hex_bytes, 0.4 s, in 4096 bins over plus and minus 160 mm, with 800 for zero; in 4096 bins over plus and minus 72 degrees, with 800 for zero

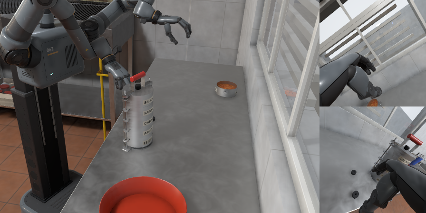R -138 619 1297, 14 99 3, 65 -7 -76, 96, tips 17 -12 122, 29 104 124, 6 107 125, -13 41 67. L 114 405 1420, 52 83 -19, -83 55 13, 47, tips 17 -15 124, 26 -78 125, 6 -79 125, -15 -79 121. Base. Camera 764, 2 47 88, 100 -3 0

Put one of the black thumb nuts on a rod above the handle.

844827AA88617886EF5658018D980A7E473F80480072D7FE800800800800800800800800800827800800800800800800800800800800800800800800800
